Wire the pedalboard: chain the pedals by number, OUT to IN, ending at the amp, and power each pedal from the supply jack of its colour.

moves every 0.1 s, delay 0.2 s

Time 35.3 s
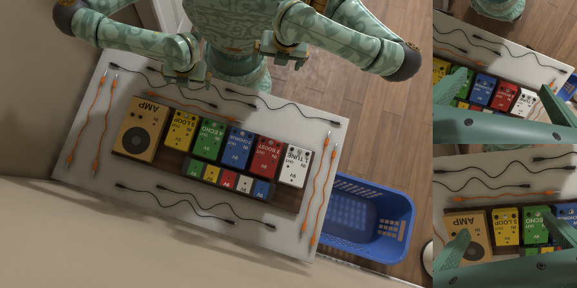C579 R476729339500600500598500481110e409678365 L540710345501600500598499482110e607676331

hold
L500500501 B501503500
B504511501
B507521503
R503499500 B511532504
L503500499 B514541505
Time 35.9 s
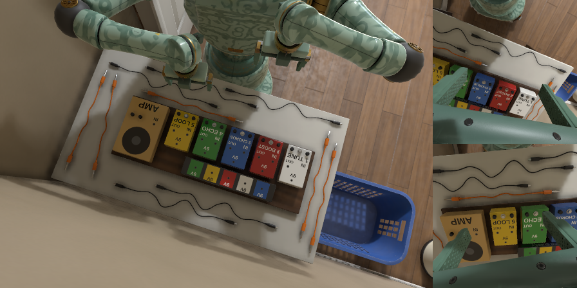C579 R480729336501600500598500482110e413678362 L544710343501600500598499482110e611676329

B516549506
B518554507
B520559507
B521561507
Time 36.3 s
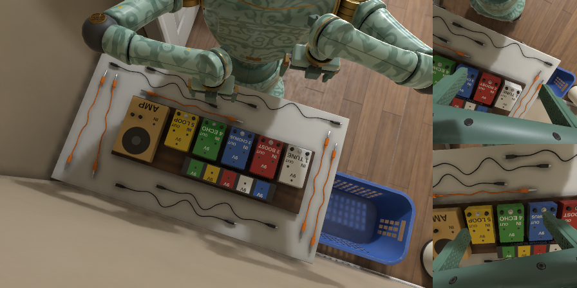C579 R501729325500600500599500484110e434678350 L565710333501600500599499484110e632676320

B521562507
B520560508
B519557507
B518552506
